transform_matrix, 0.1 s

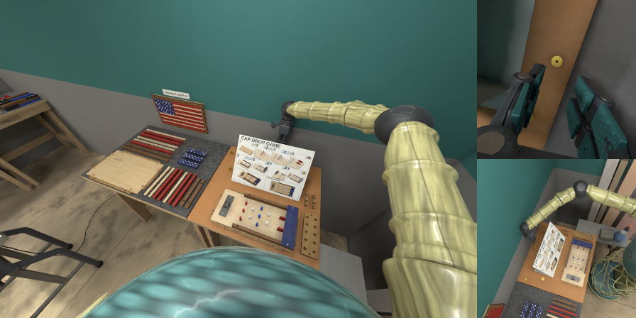R 945 -130 1028, 0 0 -100, 98 -19 0, 39. Base. Camera 130 12 1684, 69 11 -72, 16 -99 0
matrix: 0.191 0.982 -0.005 0.945 0.982 -0.191 0.002 -0.130 0.001 -0.005 -1.000 1.028; gripper: 0.039
base: 0.000 0.000 0.000

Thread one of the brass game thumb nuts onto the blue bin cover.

matrix: 0.192 0.981 0.002 0.944 0.981 -0.192 0.002 -0.129 0.002 0.001 -1.000 0.971
